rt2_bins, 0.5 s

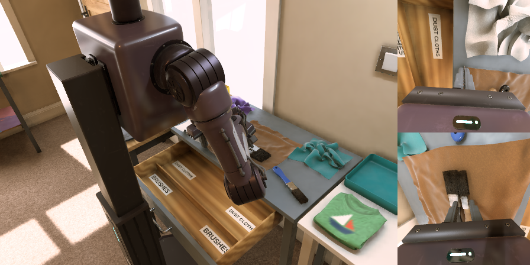R 425 -37 834, 38 0 -92, -92 0 -38, 27. L 326 128 821, 10 0 -99, 99 -1 10, 2. Base. Camera -241 -683 1613, 45 67 -59, 78 -61 -10

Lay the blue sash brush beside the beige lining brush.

0 122 68 150 131 161 114 153 128 128 128 128 128 128 249 128 128 128
